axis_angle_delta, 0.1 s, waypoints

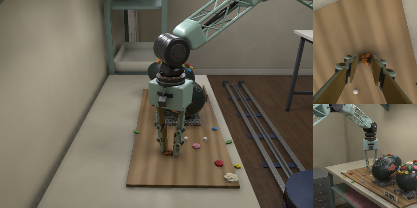R 951 450 903, 0 0 -100, 89 -46 0, 35. Base. Camera 965 1257 1446, 4 -90 -43, -100 -4 -1

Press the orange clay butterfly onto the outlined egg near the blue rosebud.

position: 0.0 0.0 -0.3; rotation: 0.27 -0.96 -0.03 0.1
base: 0.0 0.0 0.0
